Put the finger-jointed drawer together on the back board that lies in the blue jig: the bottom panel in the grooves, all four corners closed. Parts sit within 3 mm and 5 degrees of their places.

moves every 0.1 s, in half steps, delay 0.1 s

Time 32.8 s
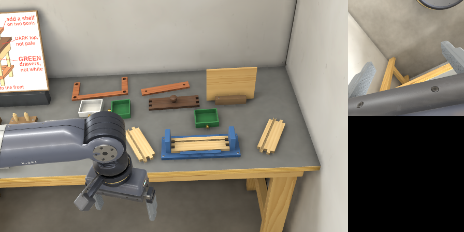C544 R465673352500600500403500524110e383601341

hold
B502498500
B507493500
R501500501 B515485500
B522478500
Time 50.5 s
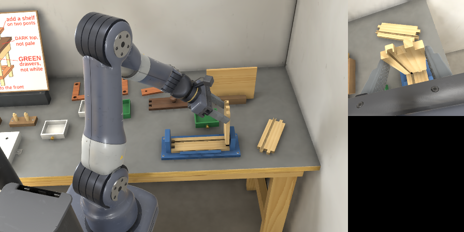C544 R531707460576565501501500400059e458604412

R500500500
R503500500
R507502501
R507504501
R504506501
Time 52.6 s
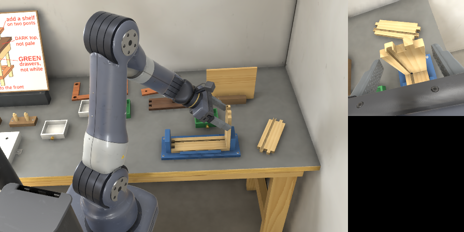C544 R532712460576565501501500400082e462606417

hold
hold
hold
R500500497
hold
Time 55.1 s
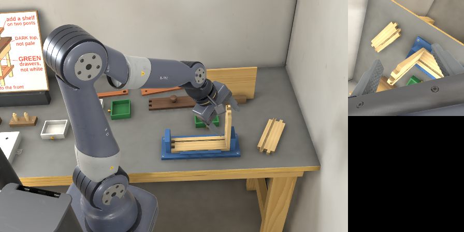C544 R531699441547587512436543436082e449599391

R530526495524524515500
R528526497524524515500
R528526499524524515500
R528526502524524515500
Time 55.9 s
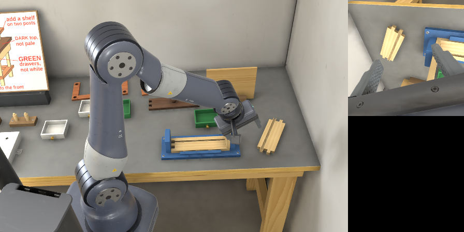C544 R544711441534589530411540481082e466603397

R528526505524524515500
R527526506524524515500
R527526506524524515500
R527528506524524515500
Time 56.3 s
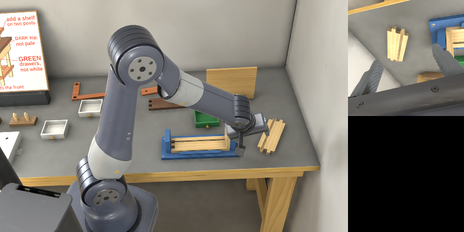C544 R550717443530586541405531505082e476606398

R526528508524524515500
R526526508524524515500
R524526509523524516500
R527528509523524516500
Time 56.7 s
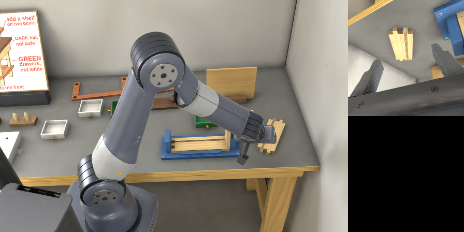C544 R556723444528581552405516527082e486611399

R530534515523524514500
R532542519521520512500
R527544526513512507500
R519540529
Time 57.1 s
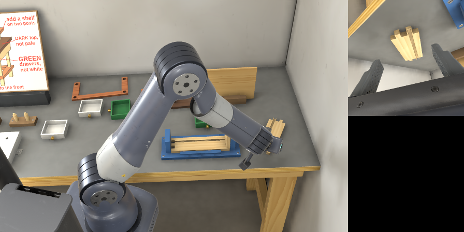C544 R563732448529575560410500544082e497618401

R507522518
R500506506500500500500
hold
hold
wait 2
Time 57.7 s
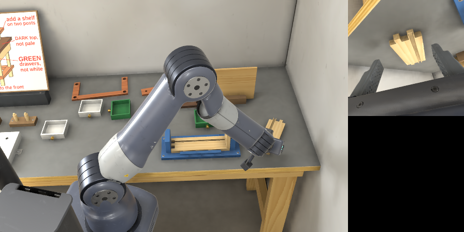C544 R565736452529574560410500544082e502623403

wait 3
R503512514
R506526528
R508534532500498500500
R509532531
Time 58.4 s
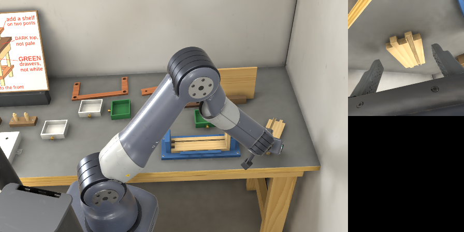C544 R566740456529574560410500544082e504625406

R508526524
R506518514
R502508507
R500502503
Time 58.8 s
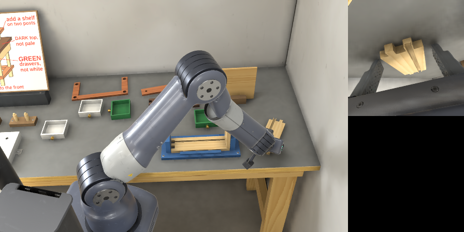C544 R568745460529574560410500543082e508630410

hold
R499498499500500500460
R499498499500500500460
R500498500500500500460
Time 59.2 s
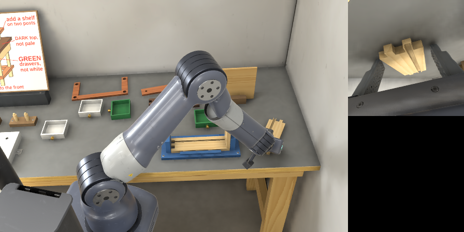C544 R567745460529574560410500543073e508631410

R500500500500500500460
R499500499500500500460
R499500499500500500490
R499500499500500500490
R499500499500500500490
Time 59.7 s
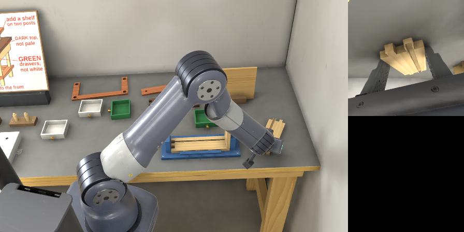C544 R568745460529574560410500543059e508631410

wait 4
R500472500
R499440501
R492412500
R484400502
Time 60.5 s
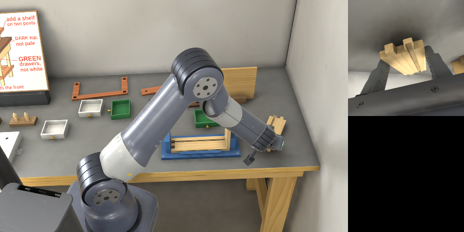C544 R568739460529575560410500543059e505627409

R476394502
R469396501499502504500
R466406501493508513500
R466420501488512521500
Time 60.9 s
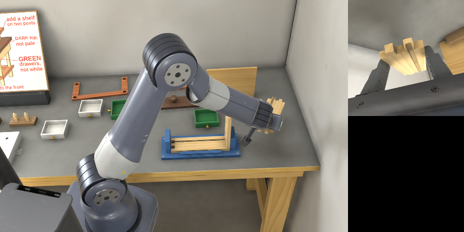C544 R563717460528575559410499544059e490614404

R467430499485516527500
R466438495482518530500
R465440497481518529500
R463440498482516527500
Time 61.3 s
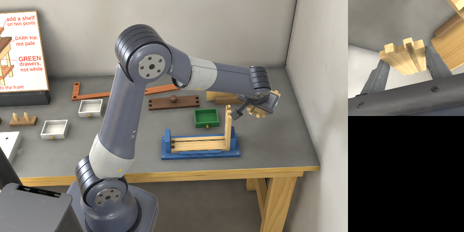C544 R555701460519586547417488555059e478608402

R459440497482516527500
R457442495482516527500
R455442498484518529500
R453444500484518529500
